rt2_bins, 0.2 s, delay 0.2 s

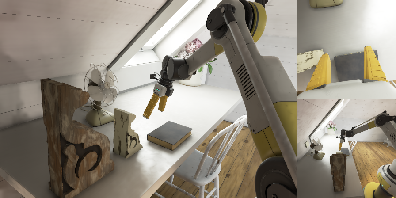R 573 -487 105, 26 0 -97, -6 -100 -2, 108. Camera 125 373 502, 46 -83 -32, -86 -51 8

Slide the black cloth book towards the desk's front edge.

0 131 117 116 128 135 128 0
